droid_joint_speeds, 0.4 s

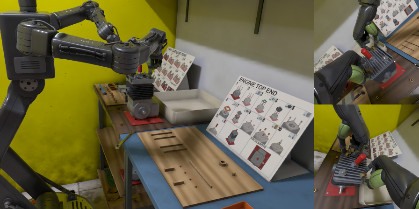R joints 80 32 -76 87 97 -60 -20, 526 -33 240, -2 8 -100, 32 94 7, 8, tips 15 31 124, 15 64 126, 6 43 74, -10 40 66, -21 39 60. L joints 108 31 -110 123 53 -66 93, 453 39 238, 6 -6 -100, -98 20 -7, 8, tips 15 -30 124, 15 -64 126, 7 -43 74, -10 -40 66, -21 -40 59. Torso joints 472. Base. Camera 102 -1226 559, 34 87 -35, 94 -35 4

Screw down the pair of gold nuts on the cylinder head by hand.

[0.00, 0.01, 0.00, 0.01, -0.01, 0.00, 0.01, 0.92, 0.000, 0.000, 0.000, 0.000, 0.000, 0.000, 0.000, 0.000, 0.000, 0.000, 0.000, 0.000, 0.000, 0.000, 0.000, 0.00, 0.01, 0.00, 0.00, 0.00, 0.01, -0.02, 0.91, 0.000, 0.000, 0.000, 0.000, 0.000, 0.000, 0.000, 0.000, 0.000, 0.000, 0.000, 0.000, 0.000, 0.000, 0.000, 0.000, 0.000, 0.000, 0.000]
